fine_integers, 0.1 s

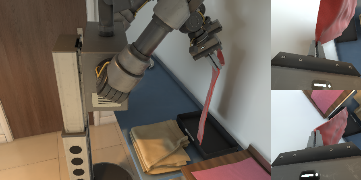R 484 -163 518, 61 -29 -74, -67 32 -67, 4. L 575 27 516, 60 -29 -75, -68 32 -66, 6. Base. Camera 43 -911 924, 13 82 -56, 99 -12 5
48384,-16335,51788,-14007,22132,-8513,416,57490,2718,51577,-14030,22270,-8513,567,0,0,0

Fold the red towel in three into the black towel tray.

47844,-17854,51877,-13664,22436,-8629,0,57484,882,51664,-13691,22569,-8618,709,0,0,234
